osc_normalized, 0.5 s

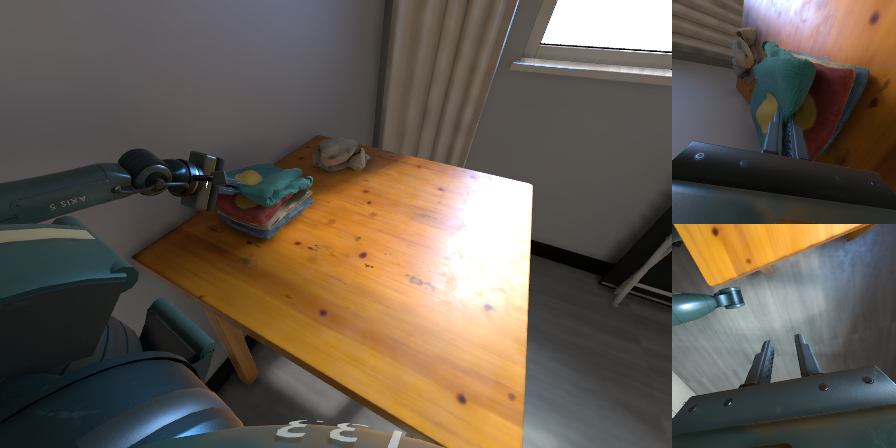R 423 -212 914, 0 1 -100, 100 -1 0, 30. L 420 555 866, 80 8 -59, -58 -10 -81, 7. Base. Head 35 40. Camera 99 49 1219, 63 44 -64, 57 -82 0

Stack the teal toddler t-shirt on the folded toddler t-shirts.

[0.000, 0.000, 0.000, 0.000, 0.000, 0.000, 0.45, -0.110, -0.021, -0.126, 0.006, -0.029, 0.000, 0.90, 0.000, 0.000, 0.000, 0.000, 0.000]
